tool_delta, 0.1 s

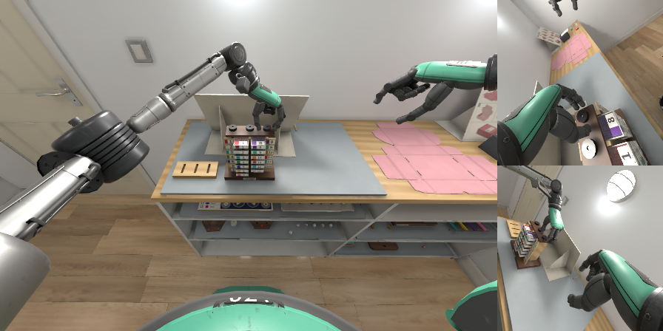R 345 203 374, -22 94 28, -60 -35 72, 35, tips 15 12 124, 15 81 125, 7 44 74, -10 40 66, -21 39 60. L 61 316 468, 0 100 0, -99 0 -12, 38, tips 16 -21 124, 24 -73 126, 6 -74 125, -10 -41 60, -22 -39 55. Base. Head 0 45. Camera 544, 0 74 68, 100 0 0

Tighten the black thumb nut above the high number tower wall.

R500500500500500500501t500500500i500500500m500500499r500500500l500500500 L500500500500500475499t500501500i500500500m500501500r500501505l500500502 B500500500
